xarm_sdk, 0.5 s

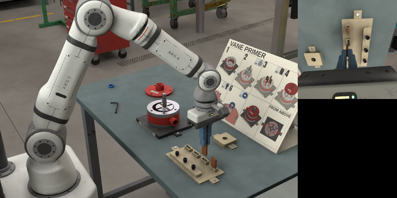R 516 -165 934, -1 0 -100, -99 -11 1, 5. Camera -119 -1048 1632, 40 80 -45, 88 -47 -4
arm.set_servo_cartesian([516.3, -165.2, 933.6, 179.6, 0.0, -83.9])
arm.set_gripper_position(36)

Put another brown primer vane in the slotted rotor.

arm.set_servo_cartesian([546.9, -103.2, 966.0, 179.7, 0.1, -62.7])
arm.set_gripper_position(0)
